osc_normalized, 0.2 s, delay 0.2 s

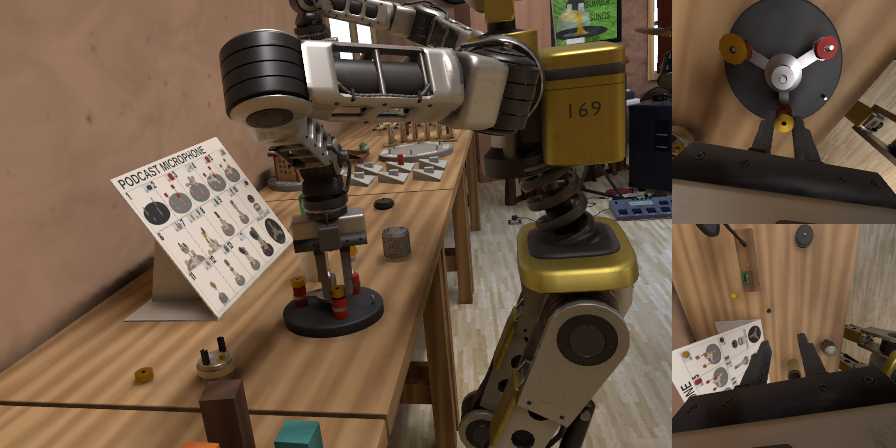R 441 -322 1146, 1 -6 -100, -99 -17 0, 37. L 308 159 888, 0 0 -100, -96 -28 0, 24. Base. Camera 29 1023 1256, 28 -92 -28, -96 -26 -13

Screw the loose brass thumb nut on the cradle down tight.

[0.000, 0.000, 0.000, 0.000, 0.000, 0.000, 0.32, 0.000, 0.000, 0.000, 0.000, 0.000, 0.000, 0.36, 0.000, 0.000, 0.000]
